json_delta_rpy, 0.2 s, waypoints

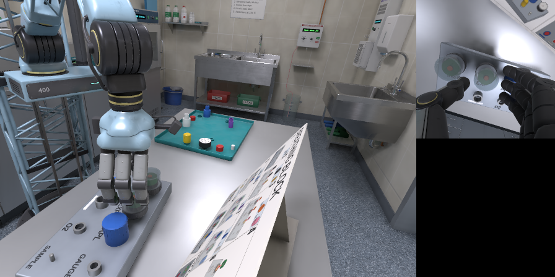R 809 -117 119, 0 0 -100, 67 -74 1, 61, tips 0 -43 176, 30 41 178, 0 41 178, -30 41 178. Base. Camera 1180 -348 439, -55 72 -43, 77 63 6

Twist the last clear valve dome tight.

{"arm": {"position": {"x": -0.6, "y": -1.0, "z": -0.4}, "rotation": {"roll": 0.4, "pitch": 0.1, "yaw": 24.7}, "thumb": {"thumb_x": 0.0, "thumb_y": 0.5, "thumb_z": -0.1}, "index": {"index_x": 0.0, "index_y": -0.3, "index_z": 0.1}, "middle": {"middle_x": 0.0, "middle_y": -0.1, "middle_z": -0.1}, "ring": {"ring_x": 0.0, "ring_y": -0.2, "ring_z": 0.0}}, "base": {"forward": 0.1, "left": 0.0, "turn_left": 0.0}}
